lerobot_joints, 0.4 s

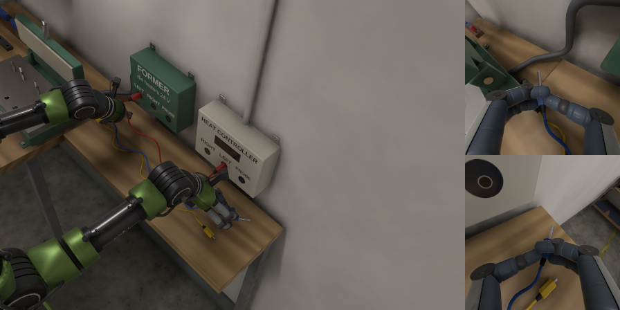R joints 5 5 94 5 -55 98, 632 -337 50, 43 -61 -67, -57 -76 32, 0, tips 0 -9 126, 12 -1 127, -12 15 131. L joints -20 10 89 -17 -57 130, 632 156 54, 40 63 -67, 60 -73 -33, 0, tips 0 10 127, 12 1 127, -12 -12 130. Torso joints 637. Base. Camera 135 -649 961, 53 37 -76, 68 -72 12
{"right_j1.pos": 4.7, "right_j2.pos": 5.1, "right_j3.pos": 93.8, "right_j4.pos": 5.4, "right_j5.pos": -55.3, "right_j6.pos": 97.5, "right_grip.pos": 0, "right_thumb_x.pos": 0.0, "right_thumb_y.pos": -9.4, "right_thumb_z.pos": 126.2, "right_index_x.pos": 11.5, "right_index_y.pos": -1.5, "right_index_z.pos": 127.0, "right_middle_x.pos": -11.5, "right_middle_y.pos": 14.6, "right_middle_z.pos": 130.7, "left_j1.pos": -20.1, "left_j2.pos": 9.5, "left_j3.pos": 88.7, "left_j4.pos": -17.0, "left_j5.pos": -57.4, "left_j6.pos": 129.6, "left_grip.pos": 0, "left_thumb_x.pos": 0.0, "left_thumb_y.pos": 9.6, "left_thumb_z.pos": 127.2, "left_index_x.pos": 11.5, "left_index_y.pos": 1.4, "left_index_z.pos": 127.1, "left_middle_x.pos": -11.5, "left_middle_y.pos": -12.5, "left_middle_z.pos": 129.9, "t1.pos": 636.8, "forward.pos": 0.0, "left.pos": 0.0, "turn_left.pos": 0.0}

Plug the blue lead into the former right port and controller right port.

{"right_j1.pos": 8.9, "right_j2.pos": -0.2, "right_j3.pos": 112.5, "right_j4.pos": 20.6, "right_j5.pos": -76.1, "right_j6.pos": 78.6, "right_grip.pos": 0, "right_thumb_x.pos": 0.0, "right_thumb_y.pos": 1.6, "right_thumb_z.pos": 118.6, "right_index_x.pos": 11.5, "right_index_y.pos": -8.2, "right_index_z.pos": 122.5, "right_middle_x.pos": -11.5, "right_middle_y.pos": -1.4, "right_middle_z.pos": 120.8, "left_j1.pos": -18.8, "left_j2.pos": 2.6, "left_j3.pos": 110.1, "left_j4.pos": 1.1, "left_j5.pos": -71.3, "left_j6.pos": 106.6, "left_grip.pos": 0, "left_thumb_x.pos": 0.0, "left_thumb_y.pos": -7.9, "left_thumb_z.pos": 113.9, "left_index_x.pos": 11.5, "left_index_y.pos": 11.4, "left_index_z.pos": 120.6, "left_middle_x.pos": -11.5, "left_middle_y.pos": 3.3, "left_middle_z.pos": 120.1, "t1.pos": 636.9, "forward.pos": 0.0, "left.pos": 0.0, "turn_left.pos": 0.0}
